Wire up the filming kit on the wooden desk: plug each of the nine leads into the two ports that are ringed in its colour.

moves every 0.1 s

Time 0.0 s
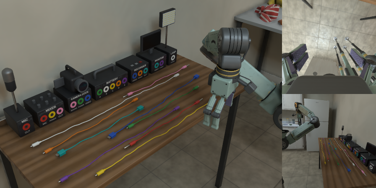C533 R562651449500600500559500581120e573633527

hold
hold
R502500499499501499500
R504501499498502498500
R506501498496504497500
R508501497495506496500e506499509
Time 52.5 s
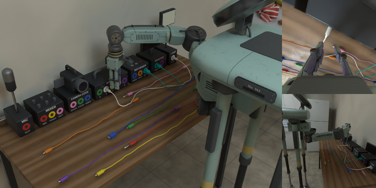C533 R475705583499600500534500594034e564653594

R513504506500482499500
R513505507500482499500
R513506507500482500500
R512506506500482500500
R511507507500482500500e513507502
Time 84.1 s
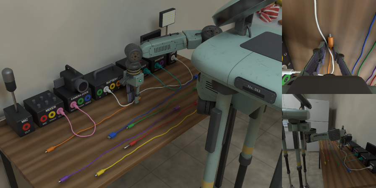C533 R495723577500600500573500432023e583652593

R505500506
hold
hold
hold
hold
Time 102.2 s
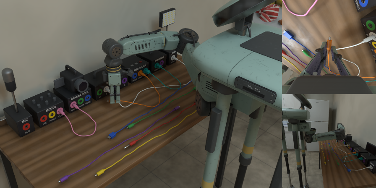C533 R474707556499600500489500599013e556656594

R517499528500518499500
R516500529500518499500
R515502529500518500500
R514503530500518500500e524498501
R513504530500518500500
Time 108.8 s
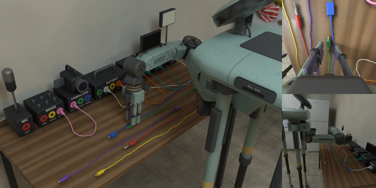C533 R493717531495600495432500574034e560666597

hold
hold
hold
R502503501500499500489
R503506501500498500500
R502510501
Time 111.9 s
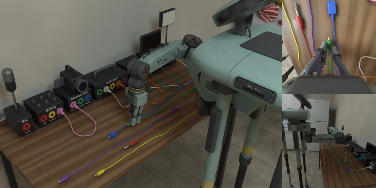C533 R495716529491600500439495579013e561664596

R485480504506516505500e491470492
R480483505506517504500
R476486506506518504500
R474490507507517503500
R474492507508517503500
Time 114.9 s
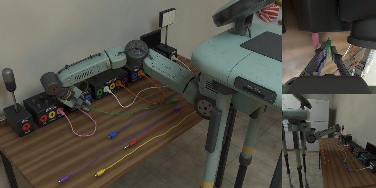C533 R440715553541577550556436553013e498652554

R497501505
R496501504
R496500504
R496500505
R496500505
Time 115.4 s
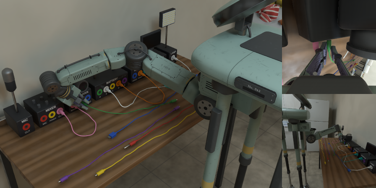C533 R438715556541577549555436553013e498653554

R496500504
R496500504
R496500505
R495500507
R495500508
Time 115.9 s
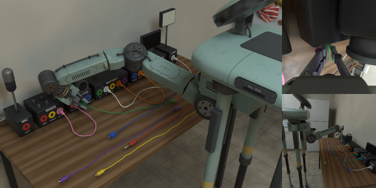C533 R436715557542577549555436554013e497655553

R494500509
R494500508
hold
hold
R498500503
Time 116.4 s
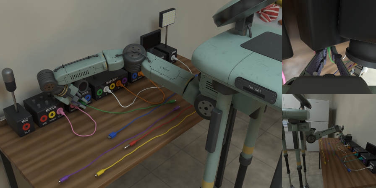C533 R436715557542577548555436554013e496656552

R500499500502499502510
R500499500501499501509
hold
hold
R499500498
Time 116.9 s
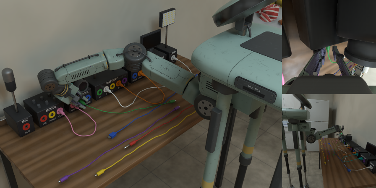C533 R436714558541577549555436553021e496655553

R497493491
R496484484500501501500e497488487
R508481485499506502500e505479495
R524482492497512503512e515477511
R534487499495517504500e524480525
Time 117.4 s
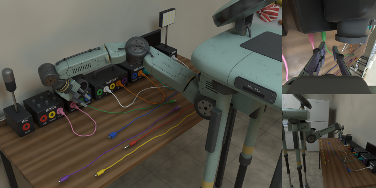C533 R441707552544579542563439548024e499648552

R536492502495518505500e528484530
R537494504496519505500e531485530
R538496505496519505500e534486530
R538497506496519505500e536486529
R538498507496519505500e539486527
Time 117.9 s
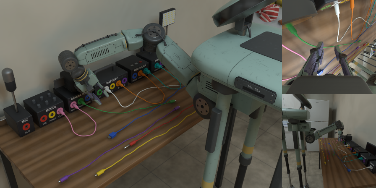C533 R461704554546586522582449528034e516639567

R537499508497519506500e541490527
R536500507497518506500e542502531
R536500508497518506500e543511534
R537500509498519506500e546510530
R536501509499519506500e547506524
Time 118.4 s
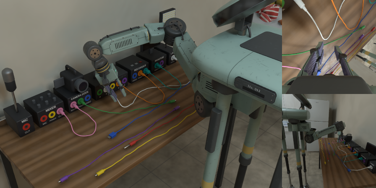C533 R480704558539592505592461500034e539639582

R536501508499518505500e547510522
R536502509499518506500e550508518
R535503510500518506500e552504513
R535503509500518506500e552511512
R536503509501518506500e553515510
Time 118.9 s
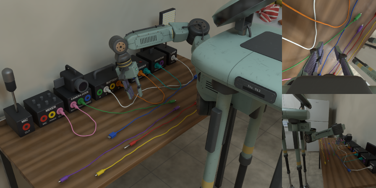C533 R499705562527596493591472469034e566643591

R536504510501518506500
R534504510502518505500
R534504510502518505500
R534505511503518505500
R534506511503517505500
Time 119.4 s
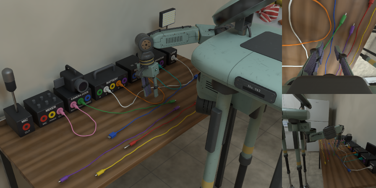C533 R517708568514599491578483440034e595646588

R534507510503517505500
R534509510503518505500e551503478
R533511510504518505500
R531513510505517504500
R528514509505517504500
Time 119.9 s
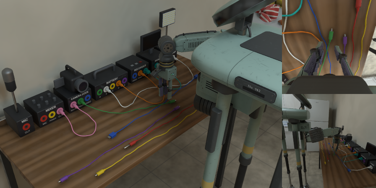C533 R535714573503600496556495417034e621649577

R518514506504515503500
R509512503503511502500
R503508502502506501500
R501502501
hold
hold
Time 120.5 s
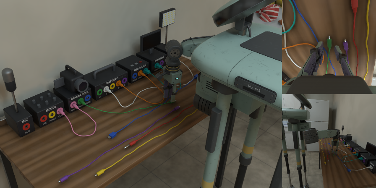C533 R538718574499600500544500410034e629651571

R504500502500500499489
R509501504500501499500
R512502504
R511502504
R507505503
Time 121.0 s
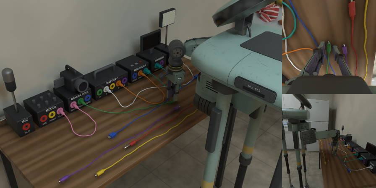C533 R543718576500600500543500410023e633652568

R502508501
R500511500
R499511499
R495508497
R491503496
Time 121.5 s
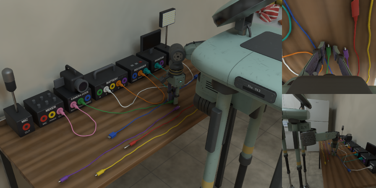C533 R542723575500600500543500410023e632654569

R489500495
R489500495e489494507
R493500496
hold
hold
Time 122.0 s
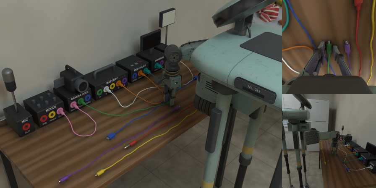C533 R538723573500600500543500410023e628653572

hold
R495500498
R492500496500500500477
R494500497
R498500499
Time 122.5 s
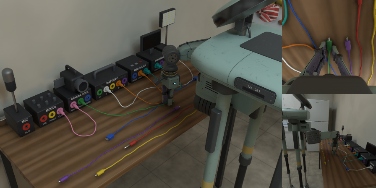C533 R536723572500600500543500410014e626652574

hold
hold
hold
hold
hold
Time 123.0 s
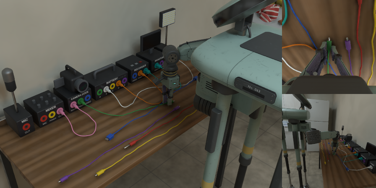C533 R536723572500600500543500410012e626652574

R500494500
R500488500500499500500
R498484500500493500500
R495483499500487500500
R488482497500483500500
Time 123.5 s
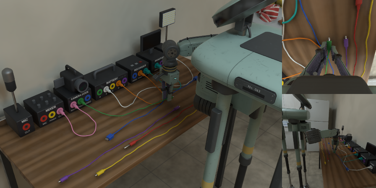C533 R535716572500600500554500416012e625651574

R480481495500482500500
R475483494500481500500
R472487493500481500500
R472491494500481500500e469496517
R470492494500480500500e467496516
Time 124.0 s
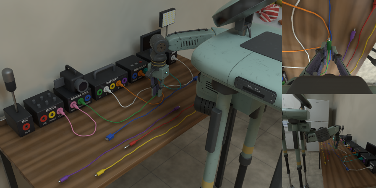C533 R521709569501600500580500440012e612649583

R470494495500481500500e467499515
R469496495500481501500e467501514
R470497495500482501500
R470498495500481501500
R470499496500481500500
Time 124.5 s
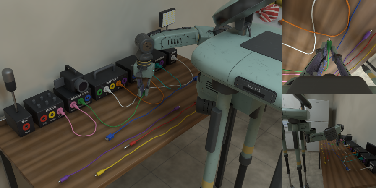C533 R505707567500600500596500471012e594649590

R468500497500481500500
R469500497500481500500
R469501498500481501500
R469502499500481501500
R469503500500482501500
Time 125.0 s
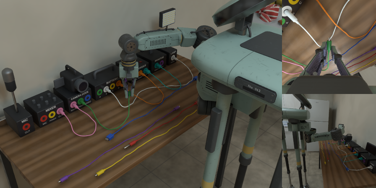C533 R488707566500600499600500506012e575653594

R470504501501482501500e471505501
R470504502501481500500e471504500
R470505504500481500500e472505499
R470507505500481500500
R472508507500482501500
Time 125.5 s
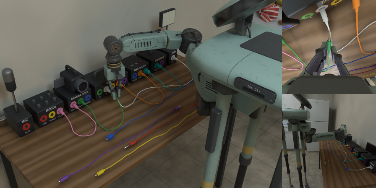C533 R472710568501600500592499539012e559656594

R473508509500481501500
R477508511500481501500
R483508510501482501500
R489506508501484501500
R493504506500487500500
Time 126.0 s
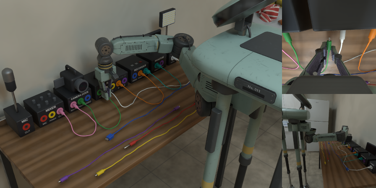C533 R463714573500600500575500566012e551662594

R497502503500493500500
hold
hold
hold
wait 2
R498500502
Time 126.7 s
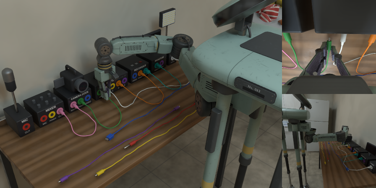C533 R462714574500600500572500569012e550662594

R496500503
R495500504e498497499
R496500504
R496499504
R496500504
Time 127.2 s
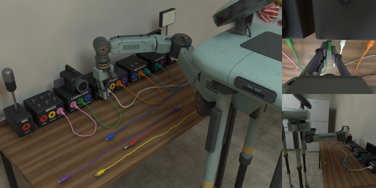C533 R460714576500600500572500569012e548662594

R495500504
R496500504
R496500504
R495500505
R495500506
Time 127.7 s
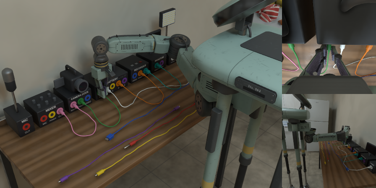C533 R458714577501600499572500569012e546662593

R494500507
R493500508
hold
hold
R498500502
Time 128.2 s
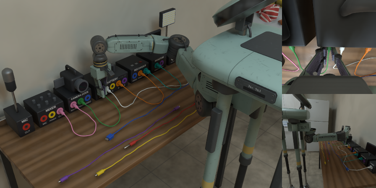C533 R457714578501600499572500569012e545663593

R500500500502500502510
R500500500501500501500
hold
hold
R501498499
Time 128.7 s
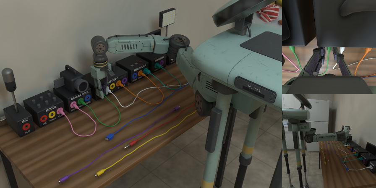C533 R457714578500600500572500569023e546663593

R502488498
R504478496500499500500e503487498
R506478491501493501500e505485498
R509484486501487502511
R510489480501484502500
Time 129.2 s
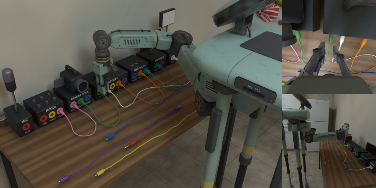C533 R461705573498600501563501578025e548658593

R510491477501482501500
R508493476502482501500
R508495475501482502500
R507497474501482502500
R507499474500481502500e501500500
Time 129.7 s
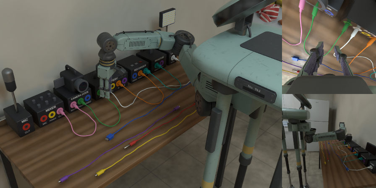C533 R465702560494600503533499594034e550658593

R506499473500481502500
R506500473500482502500
R506501472500482502500
R506502473500482502500
R506503474500482502500
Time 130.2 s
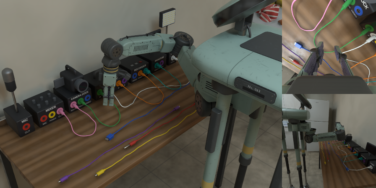C533 R468703545489599501500499600034e549659593

R505503474499482503500
R505504473499481503500e495506500
R505505473499482502500e493505499
R505506473499482502500e492507499
R505507474499481502500e491510499
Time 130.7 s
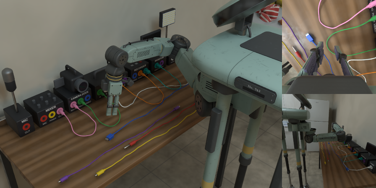C533 R470705531485599495466499594034e546663593

R505508475499481502500e491511499
R505510474498482502500e490512498
R504512475498482502500e491513499
R504514477498481502500
R503515481498481502500
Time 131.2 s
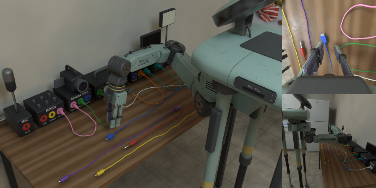C533 R472712518484598487436500577034e541669592

R502515487498483501500
R502512492499485501500
R501509496499488501500
R500505499499493501500
hold
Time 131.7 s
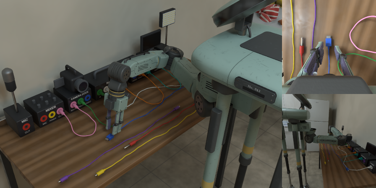C533 R473716515486597482421500562034e539677592

hold
R500500500500500500500
R500501500500500500496
R501504500500499500500
R502508500500498500500
R501512500
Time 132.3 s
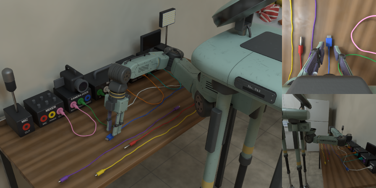C533 R473718515486597482420500561030e540678593

R500513500
R500509500e501501500
hold
hold
hold
R500501500500500500470
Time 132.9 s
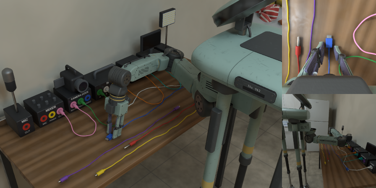C533 R473722515486597482420500560030e540679593

hold
hold
hold
hold
hold
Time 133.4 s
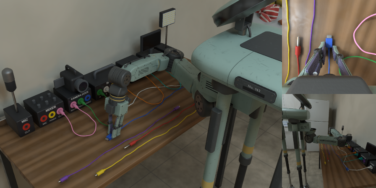C533 R473722515486597482420500560019e540679593

hold
hold
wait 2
R500494500
R500488501500501500500
R500485501500506500500
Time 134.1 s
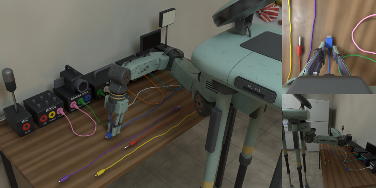C533 R473719515486597482421500562019e540678593

R499485502500513500500
R497484505500517500500
R496481509500519500500
R494482514500519500500e506481500
R493485517500519500500
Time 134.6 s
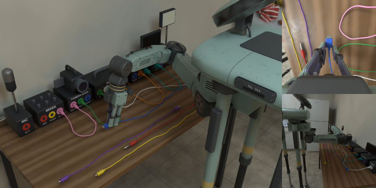C533 R471710520481597488444500583019e542671593

R492488519500519500500
R491491520500519500500
R490493521500519500500
R490495521500518500500
R490497521500518500500
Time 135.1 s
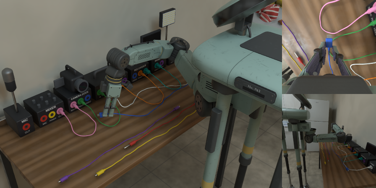C533 R467706531478597495476500597019e545666593

R490498522500519500500e505491500
R489500521500519500500e505490500
R489501521501519500500
R489502521501519500500
R489502521500519500500
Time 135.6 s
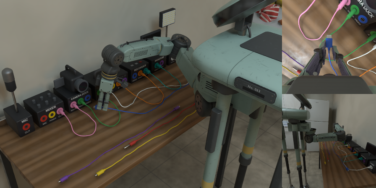C533 R461706542478598503512500599019e547662593

R490504520500518500500
R489504520500518501500
R488506520501519501500
R488507520501519500500e496495498
R488508519500519500500e494496497
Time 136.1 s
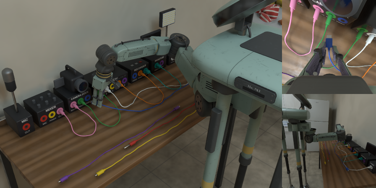C533 R455709553480598510545500589019e545661592

R488508517500519500500e493497497
R489508514500518500500
R491507512500518500500
R494506508500516501500
R496504505501513501500
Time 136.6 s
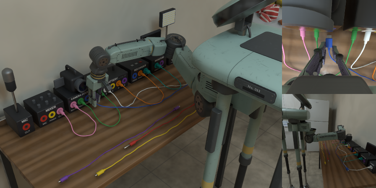C533 R450713559484597516571500571019e541661591

R498502502501507500500
hold
hold
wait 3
R499500502
R497500503
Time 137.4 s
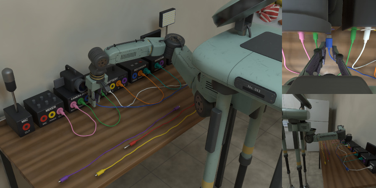C533 R450713560485597517573500568019e540660590

R496500504499500500500
R496500504
R496500505
R496500504
R496500504
